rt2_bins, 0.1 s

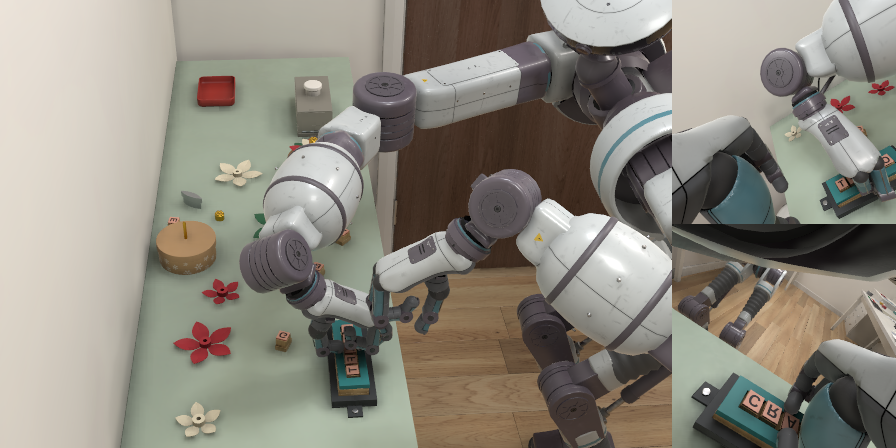R 627 336 830, -1 0 -100, -100 -1 1, 8, tips 24 36 128, 28 74 129, 9 54 82. L 562 447 998, 1 0 -100, -100 -6 -1, 17, tips 21 -32 153, 23 -84 155, 8 -54 93. Base. Camera 732 1426 1920, -6 -80 -60, -100 7 1

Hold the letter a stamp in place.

0 128 128 134 128 128 128 222 128 128 128 128 128 128 128 128 129 128 128 128 128 128 128 219 128 128 128 128 128 128 128 128 128 128 128 128
